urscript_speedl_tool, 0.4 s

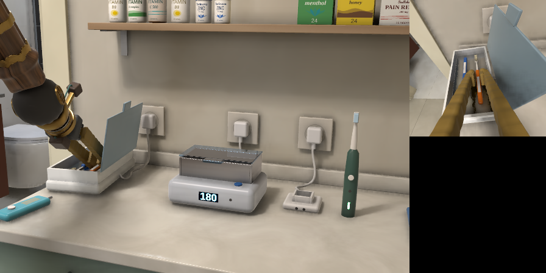R -270 341 1168, 17 60 78, 98 0 -20, 11. Camera 399, 0 23 97, 100 -1 0

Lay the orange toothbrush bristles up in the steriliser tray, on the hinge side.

speedl(in_tool([0.000, -0.001, -0.001, 0.00, -0.01, 0.01]), a=5)
rq_move(207)
